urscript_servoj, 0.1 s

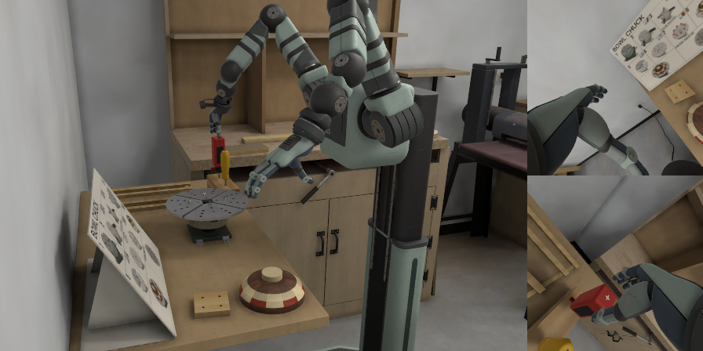R joints 160 30 -8 124 57 -2 47, 358 -481 245, 0 -1 -100, 5 -100 1, 67, tips 13 3 106, 18 81 107, 3 84 106, -10 81 102. L joints 159 -13 -51 131 -41 -4 -12, 416 351 318, -1 1 -100, -98 -18 1, 81, tips 13 31 88, 18 -110 90, 4 -111 90, -11 -111 88. Torso joints 818. Base. Camera 734 1201 654, -30 -90 -32, -95 31 1
servoj([2.7980, 0.5220, -0.1450, 2.1706, 1.0033, -0.0412, 0.8155]) # right
rq_move(42) # right
set_thumb([0.013, 0.003, 0.106]) # right
set_index([0.018, 0.081, 0.107]) # right
set_middle([0.003, 0.084, 0.106]) # right
set_ring([-0.010, 0.081, 0.102]) # right
servoj([2.7687, -0.2282, -0.8860, 2.2921, -0.7193, -0.0619, -0.2039]) # left
rq_move(0) # left
set_thumb([0.013, 0.031, 0.088]) # left
set_index([0.018, -0.110, 0.090]) # left
set_middle([0.004, -0.111, 0.090]) # left
set_ring([-0.011, -0.111, 0.088]) # left
set_torso([0.818])
set_base([0.000, 0.000, 0.0000])

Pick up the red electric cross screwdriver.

servoj([2.7404, 0.5395, -0.1391, 2.1714, 0.9890, 0.0074, 0.8523]) # right
rq_move(40) # right
set_thumb([0.013, 0.000, 0.104]) # right
set_index([0.018, 0.080, 0.105]) # right
set_middle([0.003, 0.081, 0.105]) # right
set_ring([-0.010, 0.080, 0.102]) # right
set_index([0.018, -0.111, 0.090]) # left
set_middle([0.004, -0.110, 0.091]) # left
set_base([0.000, 0.000, -0.0002])
